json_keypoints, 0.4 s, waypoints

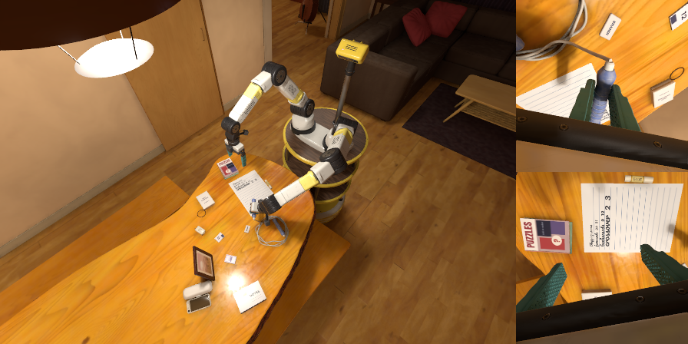R 633 -199 1020, 0 0 -100, 0 100 0, 110. L 767 64 889, 3 -49 -87, 67 -63 39, 22. Camera 1167 581 2104, -40 -46 -79, -70 71 -6
{"right": {"points": [633.1, -199.1, 1139.8, 633.0, -264.2, 1019.9, 632.9, -134.2, 1019.8]}, "left": {"points": [762.8, 123.4, 993.6, 780.7, 50.7, 897.5, 752.4, 77.5, 881.2]}}

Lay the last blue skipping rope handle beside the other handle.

{"right": {"points": [633.1, -199.1, 1139.9, 633.0, -264.1, 1019.9, 632.9, -134.1, 1019.9]}, "left": {"points": [789.4, 180.5, 924.1, 795.1, 125.1, 817.3, 782.3, 139.2, 811.2]}}
